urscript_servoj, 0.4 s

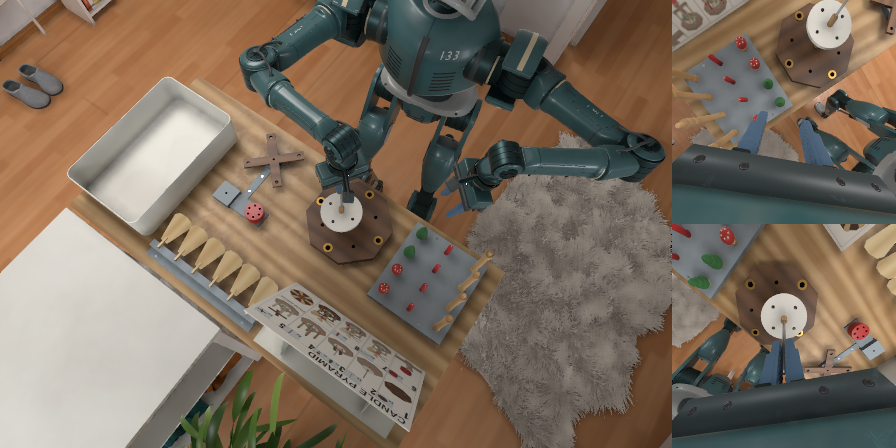R joints 96 19 -82 88 -84 100 21, 463 -39 1067, -1 0 -100, 76 -65 0, 6. L joints 103 70 -88 129 -79 79 6, 378 208 1066, 19 -28 -94, -81 -59 0, 46. Torso joints 409. Base. Camera 889 176 2078, -31 -17 -94, -47 89 -1
servoj([1.6815, 0.3277, -1.4288, 1.5435, -1.4626, 1.7537, 0.3668]) # right
rq_move(242) # right
servoj([1.8013, 1.2144, -1.5323, 2.2453, -1.3792, 1.3759, 0.1055]) # left
rq_move(149) # left
set_torso([0.409])
set_base([0.000, 0.000, 0.0000])

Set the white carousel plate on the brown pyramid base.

servoj([1.6660, 0.2664, -1.4458, 1.5350, -1.4854, 1.7265, 0.4141]) # right
rq_move(255) # right
servoj([1.8010, 1.2161, -1.5321, 2.2460, -1.3788, 1.3750, 0.1044]) # left
